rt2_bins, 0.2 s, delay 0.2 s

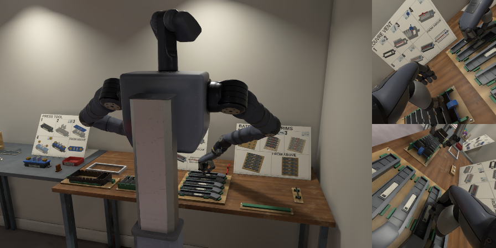R 485 -54 42, 0 0 -100, 1 100 0, 0, tips 21 44 80, 18 46 124, 6 44 74, -10 40 67, -22 39 60. L 380 149 124, 1 0 -100, -100 4 -1, 44, tips 15 -18 124, 21 -76 125, 4 -76 125, -13 -77 122, -28 -79 109. Base. Camera -929 -317 705, 94 24 -25, 25 -97 -2

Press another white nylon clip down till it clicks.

0 128 128 121 128 128 128 255 128 128 128 128 128 128 128 128 128 128 128 128 128 128 128 128 128 128 128 128 128 138 128 128 128 128 128 128 128 128 128 128 128 128 128 128 128 128 128 128
